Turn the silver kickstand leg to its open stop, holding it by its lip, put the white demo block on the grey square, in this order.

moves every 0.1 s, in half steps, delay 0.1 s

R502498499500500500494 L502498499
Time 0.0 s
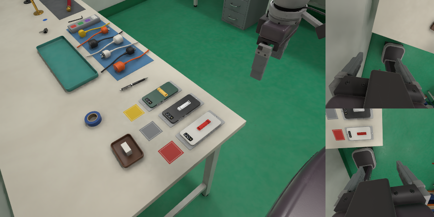C550 R559599360500600500570500571094e567482323 L426605251500600500570500572094e461489236

R491510505500492500500
R474528515500478500494
R461540525500468500500
R456544529501464502493
R455546530501462502500
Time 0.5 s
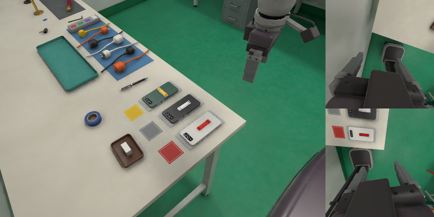C550 R552607365501600499554500584075e562489330 L426605251500600500570500572094e461489236

R455546527501462502493
R455546527501462502500
R454546528501460502494
R455546530501460502500
R455546530501462502493
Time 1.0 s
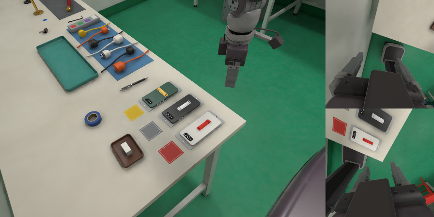C550 R539620373501600499521501598062e553502340 L426605251500600500570500572094e461489236

R454546528503462500500
R454546528503462500494
R455546530501462502500
R455546530501462502491
R454546528501462502500
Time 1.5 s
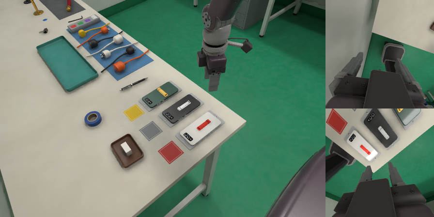C550 R527633381501600499485501599040e544517346 L426605251500600500570500572094e461489236

R455548527501462502500
R458550527502462503500
R460552526502462503500
R464554523501462502500
R473554518501464502500
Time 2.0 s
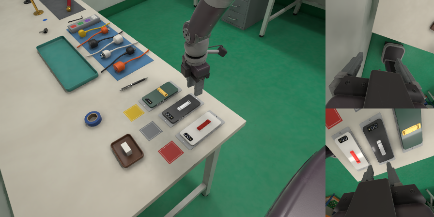C550 R515647388501600499452501588040e538536349 L426605251500600500570500572094e461489236

R481548512501472502500
R491536505504482502500
R497520502504490502500
R500508500501496502500
R500502500
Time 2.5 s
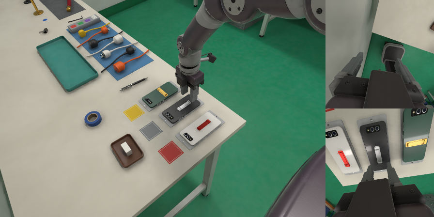C550 R513656390500600500439500579040e536546350 L426605251500600500570500572094e461489236

hold
hold
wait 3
R503496498
hold
hold
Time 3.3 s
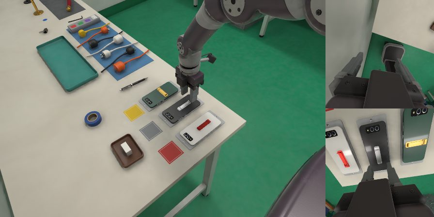C550 R513656390500600500439500579040e537546350 L426605251500600500570500572094e461489236

R502500499500500500489
R502512499
R500524497500500500493
R500528497
R502524499
